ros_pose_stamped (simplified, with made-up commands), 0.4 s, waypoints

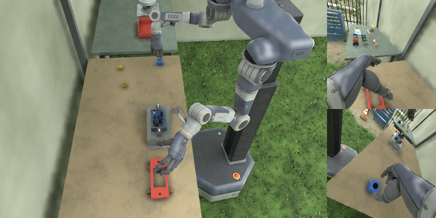R 344 -401 65, 0 0 -100, 14 99 0, 34, tips 15 13 124, 15 81 126, 6 44 75, -10 40 66, -21 39 59. L 500 380 222, 74 -12 -66, -19 -98 -3, 96, tips 15 12 123, 21 -106 124, 4 -106 125, -13 -107 122, -28 -104 102. Base. Camera 572 900 1154, -12 -62 -77, -98 20 -1
right_pose: {position: {x: 0.3438, y: -0.4015, z: 0.0653}, orientation: {x: -0.068, y: -0.998, z: -0.001, w: 0.001}}
right_gripper: {position: 0.0341}
right_thumb: {thumb_x: 0.0149, thumb_y: 0.0130, thumb_z: 0.1242}
right_index: {index_x: 0.0152, index_y: 0.0805, index_z: 0.1256}
right_middle: {middle_x: 0.0064, middle_y: 0.0436, middle_z: 0.0745}
right_ring: {ring_x: -0.0098, ring_y: 0.0400, ring_z: 0.0661}
right_little: {little_x: -0.0214, little_y: 0.0388, little_z: 0.0592}
left_pose: {position: {x: 0.4999, y: 0.3802, z: 0.2224}, orientation: {x: 0.907, y: -0.094, z: 0.410, w: 0.026}}
left_gripper: {position: 0.0960}
left_thumb: {thumb_x: 0.0150, thumb_y: 0.0120, thumb_z: 0.1231}
left_index: {index_x: 0.0211, index_y: -0.1057, index_z: 0.1242}
left_middle: {middle_x: 0.0040, middle_y: -0.1062, middle_z: 0.1253}
left_ring: {ring_x: -0.0125, ring_y: -0.1069, ring_z: 0.1215}
left_little: {little_x: -0.0281, little_y: -0.1044, little_z: 0.1022}
base: {forward: 0.0000, left: 0.0000, turn_left: 0.000}

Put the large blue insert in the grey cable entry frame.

right_pose: {position: {x: 0.3440, y: -0.4020, z: 0.0342}, orientation: {x: -0.065, y: -0.998, z: -0.001, w: 0.001}}
right_gripper: {position: 0.0250}
right_thumb: {thumb_x: 0.0149, thumb_y: 0.0187, thumb_z: 0.1242}
right_index: {index_x: 0.0152, index_y: 0.0726, index_z: 0.1256}
right_middle: {middle_x: 0.0064, middle_y: 0.0437, middle_z: 0.0746}
right_ring: {ring_x: -0.0099, ring_y: 0.0400, ring_z: 0.0657}
right_little: {little_x: -0.0212, little_y: 0.0390, little_z: 0.0589}
left_pose: {position: {x: 0.4999, y: 0.3800, z: 0.2225}, orientation: {x: 0.907, y: -0.094, z: 0.410, w: 0.026}}
base: {forward: -0.0002, left: 0.0000, turn_left: 0.000}
